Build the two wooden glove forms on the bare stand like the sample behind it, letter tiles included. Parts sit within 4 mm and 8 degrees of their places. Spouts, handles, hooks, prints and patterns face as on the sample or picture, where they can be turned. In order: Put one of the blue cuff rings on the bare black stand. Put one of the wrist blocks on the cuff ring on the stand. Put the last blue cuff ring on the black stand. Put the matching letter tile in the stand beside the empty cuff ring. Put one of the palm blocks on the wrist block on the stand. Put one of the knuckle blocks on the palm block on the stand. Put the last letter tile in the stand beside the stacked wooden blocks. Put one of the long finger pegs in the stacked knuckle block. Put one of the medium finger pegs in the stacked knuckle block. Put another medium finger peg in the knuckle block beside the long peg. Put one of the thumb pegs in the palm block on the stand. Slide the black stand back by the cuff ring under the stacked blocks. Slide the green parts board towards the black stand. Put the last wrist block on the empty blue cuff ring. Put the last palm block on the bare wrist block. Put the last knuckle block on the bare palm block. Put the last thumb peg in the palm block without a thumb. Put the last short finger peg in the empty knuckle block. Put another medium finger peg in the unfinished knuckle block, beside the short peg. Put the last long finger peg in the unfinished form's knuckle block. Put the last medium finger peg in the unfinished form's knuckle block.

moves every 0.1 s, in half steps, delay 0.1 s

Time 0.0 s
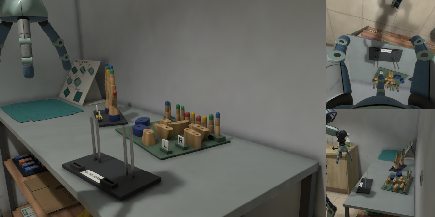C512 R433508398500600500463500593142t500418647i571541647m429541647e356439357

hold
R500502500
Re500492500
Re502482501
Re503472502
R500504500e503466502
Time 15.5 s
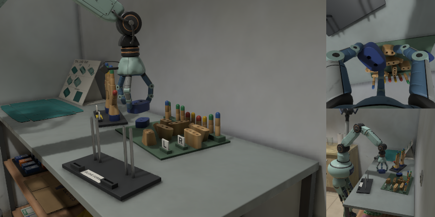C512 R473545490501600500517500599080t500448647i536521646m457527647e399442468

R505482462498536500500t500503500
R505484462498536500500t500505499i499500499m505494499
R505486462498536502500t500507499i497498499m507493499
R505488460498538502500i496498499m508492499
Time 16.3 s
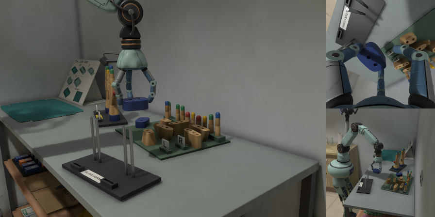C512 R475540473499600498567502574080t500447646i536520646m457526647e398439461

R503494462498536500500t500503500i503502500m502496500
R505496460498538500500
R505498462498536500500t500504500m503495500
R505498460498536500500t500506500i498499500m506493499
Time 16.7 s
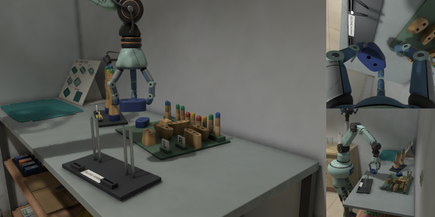C512 R476539464498600498585503552083t500447646i538522646m457527647e398439457

R505498460496538500500t500507500i496498500m508492499
R505500460496538500500
R505500462498536500500m507493499
R505498462498536500500t500505500i501500500m505493500
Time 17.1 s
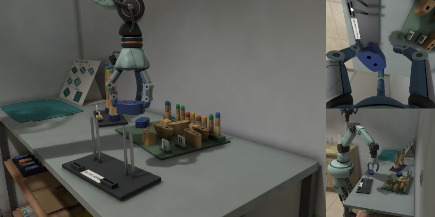C512 R477539455497600497596503526080t500448647i535520646m457526647e399439454

R505500462496538500500t500504500m504494500
R503500460496538500500i503502501m503495500
R503500462496536500500t500503500m503495500
R505500462496536500500i503502501
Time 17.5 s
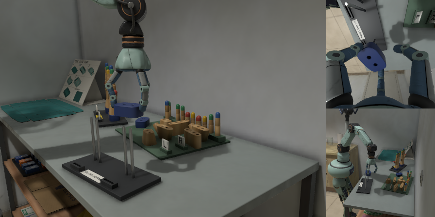C512 R478538446496600496600504498081t500448647i537521646m457527647e400440451

R505504464498534500500i501501500
R504508474498524498500t500505499i499499499m505493499
R502514486498512498500t500507500i496498499m507492499
R500512498i495497499m508491499
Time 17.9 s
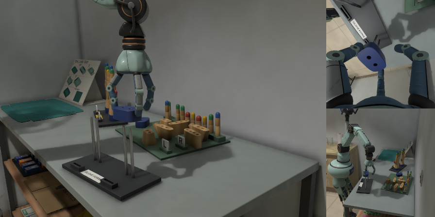C512 R479540440496600495597503476082t500447647i538522646m457526647e402441448

Ri497498500m507492499
Rt500505499i501500500m505493499
R500500500t500504499i503502500m504494499
Rm503495500
Rt500503500i503502500m503496500
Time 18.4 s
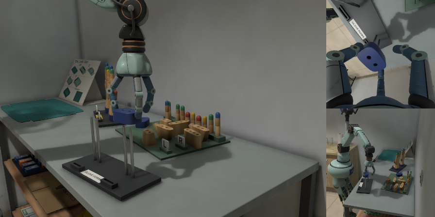C512 R479541440496600495597503476080t500447646i536520646m457526647e402441448

Rm502496500
hold
Rt500505500i499499500m505494499
R498504498500502502500t500507500i497498500m507493499
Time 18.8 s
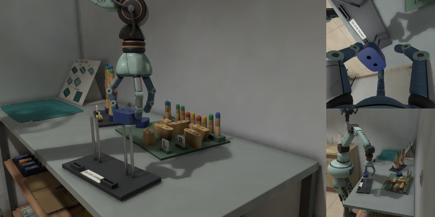C512 R479541440496600494597503476083t500447646i538522646m456526647e402441448

R498510496500504502500i496498500m508492499
R500514496500504500500
R500514498t500505500i500500501m505493500
R498512498t500504500i502501500m504494500
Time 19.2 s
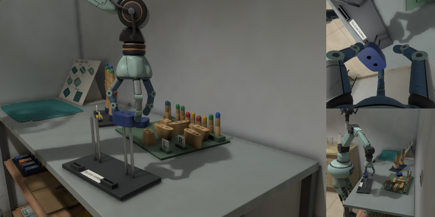C512 R478543439495600495596503474079t500448647i535520646m457526647e403442447

R498510500i503502500m503495500
R500510500t500503500i503502500m503495500
R500510498m502496500
R498506498t500504500i501500500m504494500
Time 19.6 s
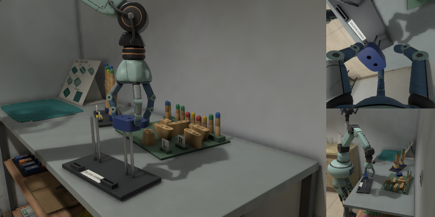C512 R478546439495600495596503474082t500447647i537522646m457527647e404443447

Rt500506500i497498500m507493499
R500500500t500507500i496497500m508492499
Ri496498499
Ri498499499m506492499
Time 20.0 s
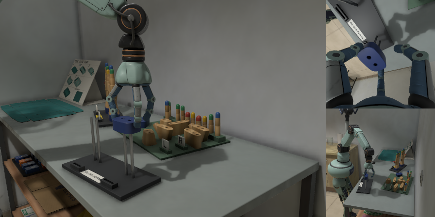C512 R478547439495600495596503474080t500448647i536521646m457526647e404443447

R500506500t500505500i502501500m503493500
R500520500t500504500i504502501m503494500
R500534500498500502500t500503500m502495500
R502546500494500506500i503502500
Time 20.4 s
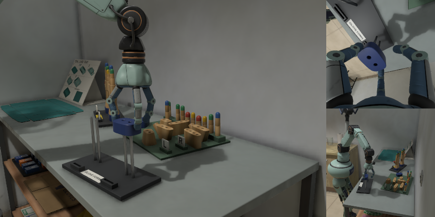C512 R478549439495600495596503474080t500448647i536521646m457526647e405444447

R502554500492500506500t500504499i500500499m504494499
R502558500492500508500t500506499i498499499m506493499
R500560500492500508500t500509499i495497499m509492498
R500560500492500508500t500508500m508492499
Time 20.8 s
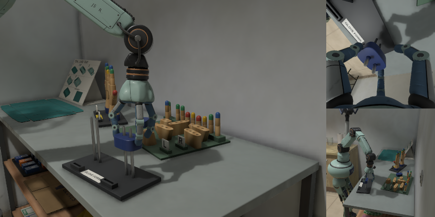C512 R478560439490599490596507473081t500447646i537522646m457526647e411451448

R502560500492500506500t500507500i499499500m505493499
R502560500494500504500t500505500i502501501m503493500
R500552500t500505500i503502501m502494500
R500540500t500504500i504502501m502495500
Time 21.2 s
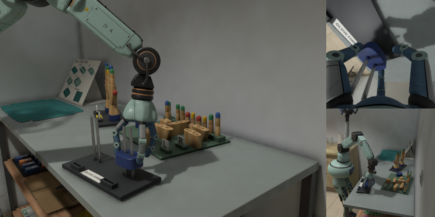C512 R478573439485598485596510473079t500447647i535520646m458526647e418460450

R500528500i503502500m502496500
R500520500t500503500
R500510498t500504500i500501500m503495500
Rt500507500i497498500m506493499
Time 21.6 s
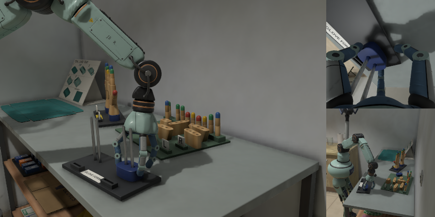C512 R478581439485598484596510472082t500447647i538522646m457526647e420464450

Rt500509500i495497500m508492499
Ri495497499
Rt500507499i498499499m506492499
R500502500500500502500t500504500i501500500m503496500
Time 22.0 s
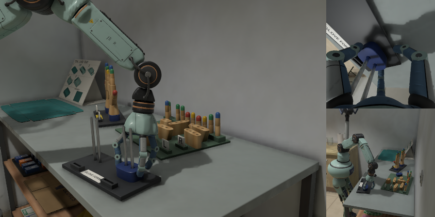C512 R478581439485598484596510472079t500447647i535520646m458526647e420464450

Rt500499500i502501501m499500500
Rt500498500i504502501m498501500
Rt500496500i505503500m496502500
Rt500492500i513508500m492503500
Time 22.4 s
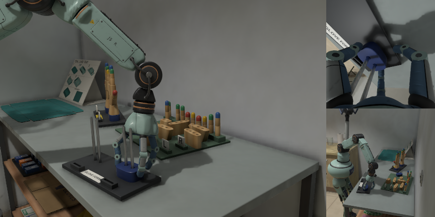C512 R478581439484597484595511472081t500446647i535520646m457527647e420465450

Rt500492500i513508500
Rt500498500m495501500
Rt500502500
Ri502501500
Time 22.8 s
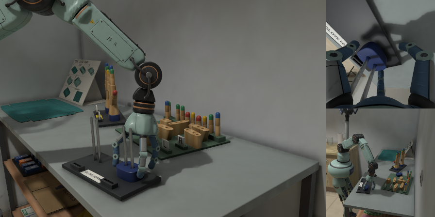C512 R478581439484597484595511472101t500438647i548528647m450530647e420465450

hold
R502492500
R502476502
R504456504
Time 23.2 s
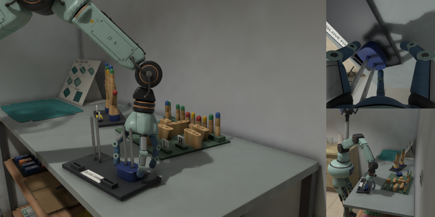C512 R478580439484597484596511472101t500441647i550529647m449529647e420464450

R504440504
R504432506
R504430506
R506430506500500500500
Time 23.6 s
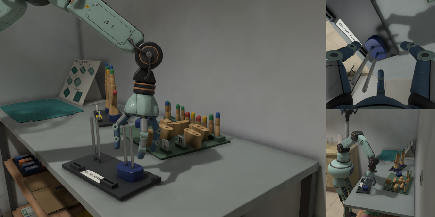C512 R479567440485598484596511472101t500441647i550529647m449529647e417458450

R506428506
R506430506
R504430504
R504442516500506500500t500512500i490494500m510494500
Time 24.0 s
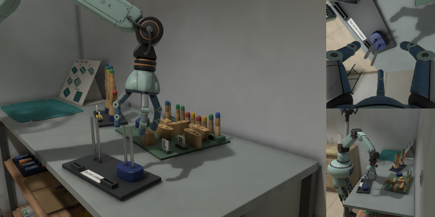C512 R481551441485598484596510472101t500441647i550529647m449529647e412452451

R503462538500514496500
R501486562500524492500i490494500m510494500
R499510578502532492500t500505500i490494500m510494500
R500524584502534492500t500511500i491495500m510495500
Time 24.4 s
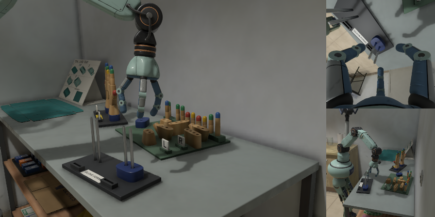C512 R481544451487598486591507460078t500453647i540523647m459524647e409449454

R502530584502534490500t500507499i491495498m509495498
R500532586502536490500t500503500i497498500m504498500
R500534586502536490500t500505499i493496499m507496499
R502534586504536490500t500515497i483490495m517490495
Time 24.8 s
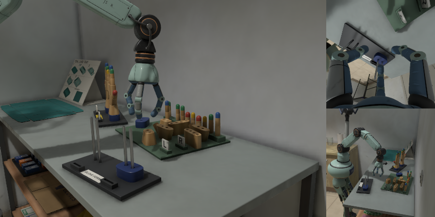C512 R481551470491599490578501437060t500460646i532519646m468519646e409451461

R502534586504536492500t500504499i496498499m504497499
R500532586504536492500t500498501i505503501m495503501
R500532586506536492500
R500532586506536492500
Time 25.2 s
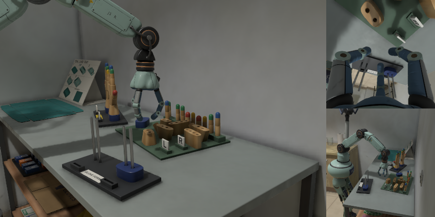C512 R481558489495600495558498418050t500465646i527516645m473516645e410455469

R502534584506534494500
R501530576506532494500
R501528562504526494500
R499524540502516496500
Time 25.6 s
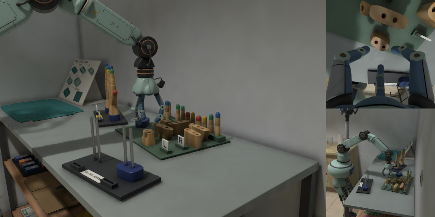C512 R482565507499600499535499406058t500463647i532518646m468519646e411460477

R500522520502508498500
R500514504
R500506498
hold
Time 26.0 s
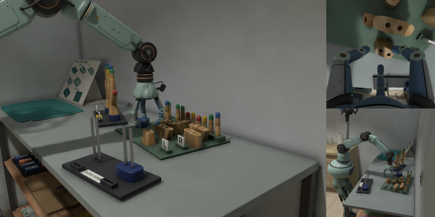C512 R482569511500600500530500405058t500463647i532518646m468519646e412464480

hold
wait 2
R500516500
R500532500
R502540500
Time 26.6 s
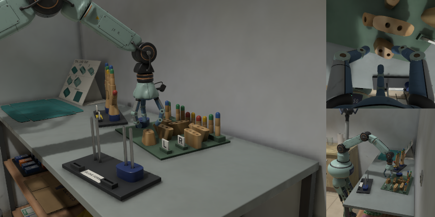C512 R482571510500600500530500405058t500463647i532518646m468519646e412464480

R502538500
R500530500
R498520500
R500512500
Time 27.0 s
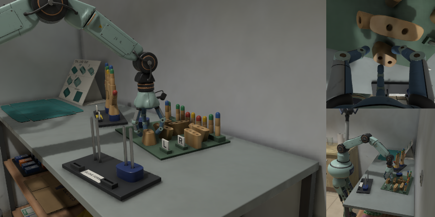C512 R482578510500600500530500405058t500463647i532518646m468519646e415469481

R500504500
hold
Rt500505500i495497500m505497500
Ri492495500m508495500
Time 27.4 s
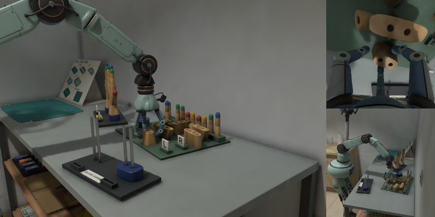C512 R482580510500600500530500405058t500463647i532518646m468519646e415469481

Rt500505500i496498500m504498500
Rt500505500i496498500m504498500
Rt500501500i499500500m501499500
Rt500504498i495497498m506497498
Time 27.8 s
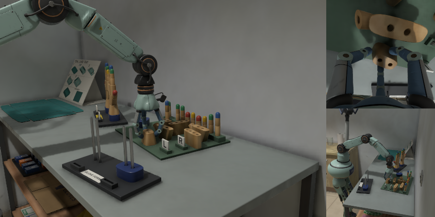C512 R482580510500600500530500405045t500470647i527515646m473515647e415469481

Rt500506498i491495497m510495497
Rt500507497i489494496m511494496
hold
hold
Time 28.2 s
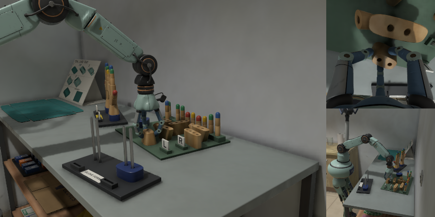C512 R482580510500600500530500405040t500473645i526513646m475513646e415469481

Rt500504499
Rm510496496
hold
hold
R500484500
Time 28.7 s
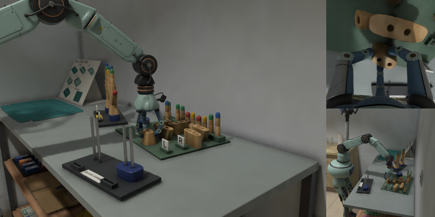C512 R482580510500600500530500405040t500473645i525513646m475513646e415469481

R500464498m510497497
R500442492500498500500
R498424482500496500500
R493414462500492500500
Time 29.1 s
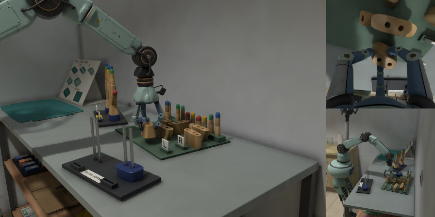C512 R482573510500600500531500405040t500473645i525513646m475513646e413465480

R489418440498488502500
R489432420500484500500i489497497
R488448408500482500500
R486462400498482502500
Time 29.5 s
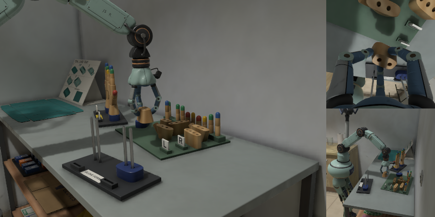C512 R480554495501600500540500409040t500473645i525513646m475513646e407452472

R486470396498480502500i489496496
R486472394500480500500
R484472394500480500500
R484472396498480502500
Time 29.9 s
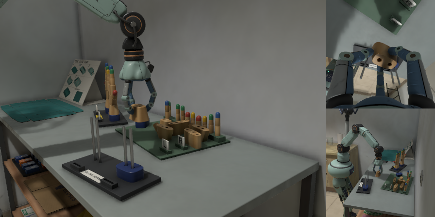C512 R477548475501600500552500415040t500473645i525513646m475513646e402442461

R486472396498480502500m511497496
R486474396498480500500
R486474402500480500500
R488480416500484500500
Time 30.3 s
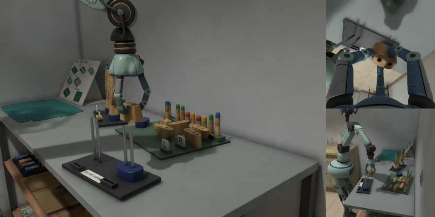C512 R474542452500600500565500424040t500473645i525513646m475513646e397437451

R491488434498488500500
R495502462
R498512488498498502500
R500510498
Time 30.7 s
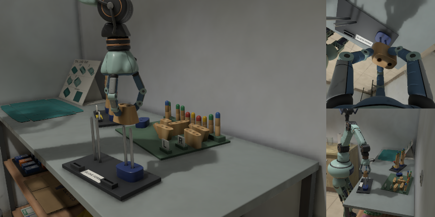C512 R471540437500600500572500430040t500473645i525513646m475513646e395435446

hold
R500500500
hold
hold
R502506500
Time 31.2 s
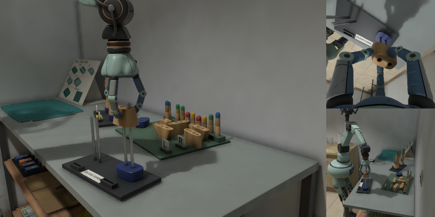C512 R471541437500600499572500430040t500473645i525513646m475513646e396436446

R504512498502502498500
R502514498
R500512500
R500510500
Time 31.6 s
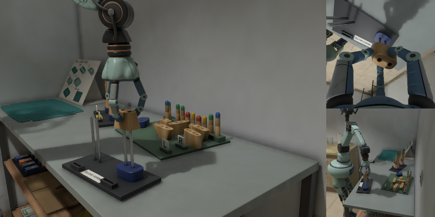C512 R472543437500600500571500430040t500473645i525513646m475513646e397436445

R500510500
hold
R500502500
hold
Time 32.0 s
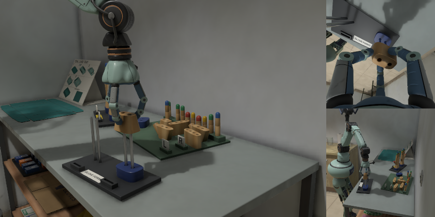C512 R472545437500600500571500430040t500473645i525513646m475513646e397437445

Rm511498497
R500502500i489497497
R500516500i489497496
R500534500m511497496
R500552500
R500562498
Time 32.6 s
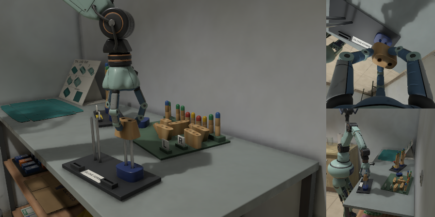C512 R472550437500600500571500430040t500474645i525513646m475514646e399438445

R500568498i488497496
R500566500
R500556500
R500546500
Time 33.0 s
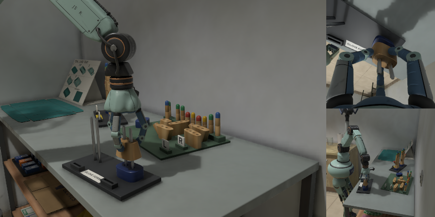C512 R472565436500600500571500430040t500474645i525514646m475514646e405444445

R500530500
R500518498
R500508498
hold
